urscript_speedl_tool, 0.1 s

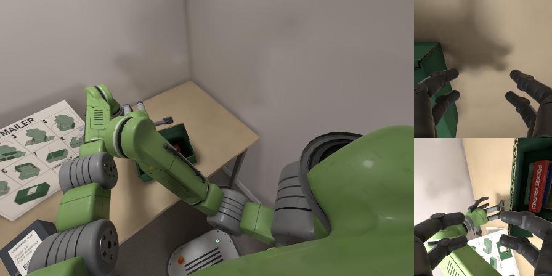R -216 412 357, -30 64 70, 26 76 -59, 44, tips 18 -30 130, 18 30 131, -18 30 131, -18 -30 131. L -342 628 501, 16 97 18, -40 -10 91, 73, tips 18 46 147, 18 -43 147, -18 -43 147, -18 43 147. Base. Camera 713, 0 81 59, 100 0 0

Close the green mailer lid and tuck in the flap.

speedl(in_tool([0.000, 0.000, 0.000, 0.00, 0.00, 0.00]), a=5) # right
rq_move(165) # right
set_thumb([0.000, 0.000, 0.000]) # right
set_index([0.000, 0.000, 0.000]) # right
set_middle([0.000, 0.000, 0.000]) # right
set_ring([0.000, 0.000, 0.000]) # right
speedl(in_tool([-0.059, -0.059, 0.051, 0.00, 0.00, 0.00]), a=5) # left
rq_move(125) # left
set_thumb([0.000, 0.034, 0.000]) # left
set_index([0.000, 0.000, 0.000]) # left
set_middle([0.000, 0.000, 0.000]) # left
set_ring([0.000, 0.000, 0.000]) # left
set_base([0.000, 0.000, 0.00])
